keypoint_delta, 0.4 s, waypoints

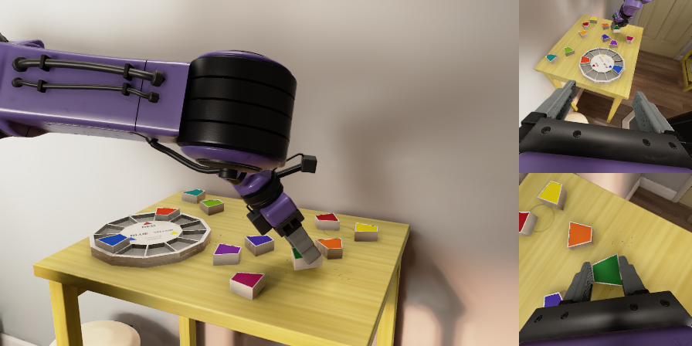R 80 341 747, 54 82 18, 32 0 -95, 44. L -503 132 890, 82 56 -12, -21 10 -97, 94. Camera 382, 0 27 96, 100 0 0

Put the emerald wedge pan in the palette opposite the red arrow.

R451456507502499497499499506 L500500500
